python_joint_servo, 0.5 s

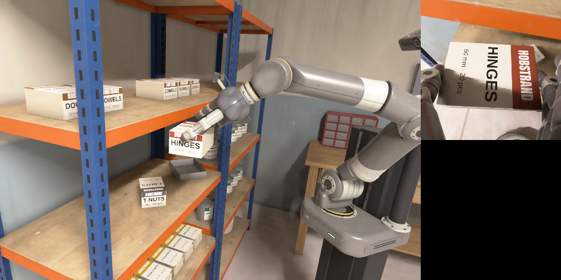R joints -85 40 -116 100 16 55 82, 633 -67 391, 63 -45 -63, -59 -81 -1, 131, tips 0 -78 177, 30 100 175, 0 76 179, -30 98 175. Torso joints 732. Camera 903 672 592, -38 -88 -29, -92 38 6
arm.servo_j([-1.490, 0.705, -2.018, 1.743, 0.286, 0.966, 1.437])
arm.gripper.move(0.131)
arm.move_thumb(0.000, -0.078, 0.177)
arm.move_index(0.030, 0.100, 0.175)
arm.move_middle(0.000, 0.076, 0.179)
arm.move_ring(-0.030, 0.098, 0.175)
torso.move(0.732)

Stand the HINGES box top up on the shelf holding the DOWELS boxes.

arm.servo_j([-1.313, 0.628, -2.044, 1.412, 0.066, 1.297, 1.418])
arm.gripper.move(0.116)
arm.move_thumb(0.000, -0.047, 0.180)
arm.move_index(0.030, 0.099, 0.175)
arm.move_middle(0.000, 0.026, 0.178)
